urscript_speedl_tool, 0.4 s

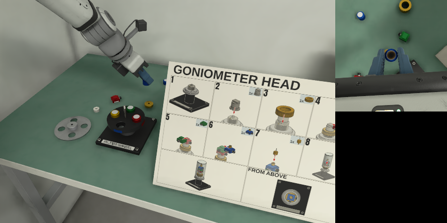R -65 398 651, 45 83 33, 60 -1 -80, 24. Base. Camera 527, 0 63 77, 100 0 0

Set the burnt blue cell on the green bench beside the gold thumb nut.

speedl(in_tool([0.032, -0.077, 0.208, 0.01, 0.02, -0.02]), a=5)
rq_move(255)
set_base([0.000, 0.000, 0.000])
